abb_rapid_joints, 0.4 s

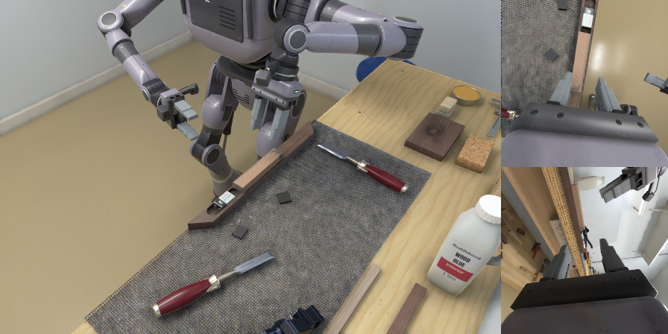R joints 69 9 -102 82 -106 -17 -95, 446 190 48, 22 98 0, -4 1 100, 56. L joints 116 85 -102 117 -93 83 32, 415 408 129, 36 -1 -93, -1 -100 1, 46. Torso joints 369. Camera 958 821 677, -55 -46 -70, -64 77 -1
T_ROB_R: MoveAbsJ [68.8,8.7,-101.6,81.8,-106.2,-17.0,-95.3], vmax, fine, tool0;
T_ROB_R: g_MoveTo 56.1;
T_ROB_L: MoveAbsJ [116.2,85.2,-102.5,117.4,-92.7,82.8,32.1], vmax, fine, tool0;
T_ROB_L: g_MoveTo 45.8;
Set_torso [369.3];

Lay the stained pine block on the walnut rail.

T_ROB_L: MoveAbsJ [116.8,85.3,-101.6,118.1,-92.0,84.2,32.7], vmax, fine, tool0;
